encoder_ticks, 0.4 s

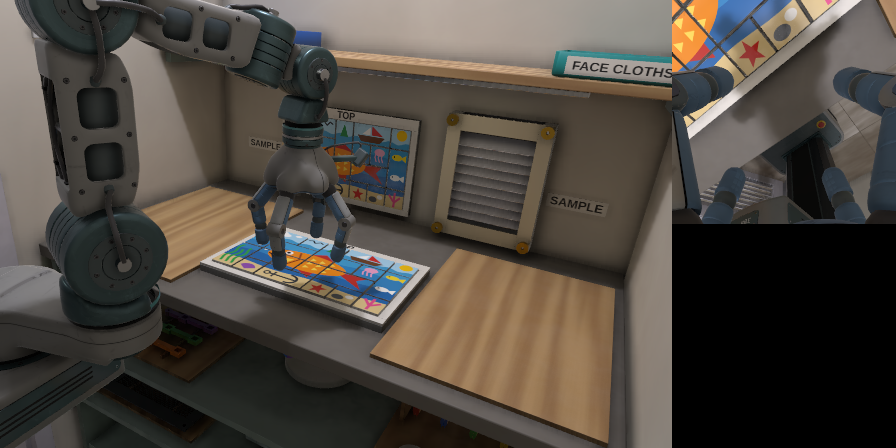R joints 77 -53 -8 119 0 69 151, 353 -278 134, 1 0 -100, -100 -8 -1, 109, tips 0 -64 157, 64 0 158, 0 64 158, -64 0 158. Torso joints 537. Base. Camera -266 -631 455, 84 40 -37, 45 -89 6
2926,1449,1958,3399,2045,2832,3767,109,0,-64,157,64,0,158,0,64,158,-64,0,158,537,0,0,2048

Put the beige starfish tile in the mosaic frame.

2954,1441,1892,3407,2047,2894,3714,110,0,-64,157,64,0,158,0,65,157,-65,0,158,537,0,0,2048
